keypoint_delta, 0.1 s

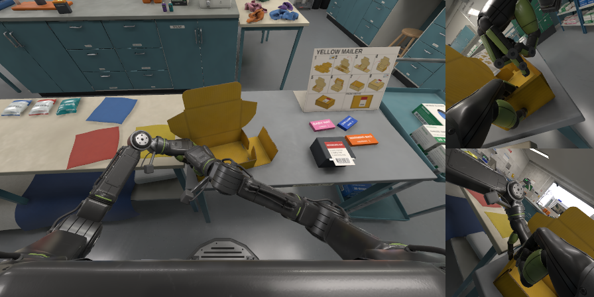R -105 519 300, -23 93 27, -57 -36 74, 0, tips 21 44 80, 18 45 124, 6 44 74, -10 41 66, -22 38 60. L -119 592 362, 28 96 6, -94 28 -21, 3, tips 19 -39 122, 28 -57 124, 5 -57 123, -12 -58 120, -27 -59 109. Base. Head 0 54. Camera 1429, 0 81 59, 100 0 0

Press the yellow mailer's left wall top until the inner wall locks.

R500500500t500500500i500501500m500500500r500500500l500500500 L500502499504499499496502498t502469483i491522490m500511496r500502499l500502499 B500500500
